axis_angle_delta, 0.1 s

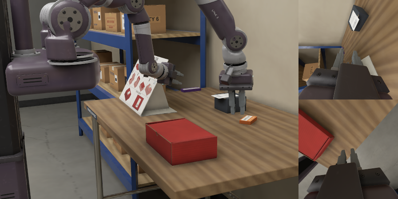R 546 -199 188, 15 12 -98, 80 -60 5, 17. L 589 401 186, 80 47 -37, -32 -18 -93, 28. Base. Camera -46 -1215 494, 28 93 -23, 95 -30 -3

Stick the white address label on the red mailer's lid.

right position: 0.4 0.4 -0.2; rotation: -0.65 0.76 0.03 0.3
left position: 0.4 0.4 -0.4; rotation: -0.66 0.75 0.02 0.4
base: 3.5 2.8 -2.5
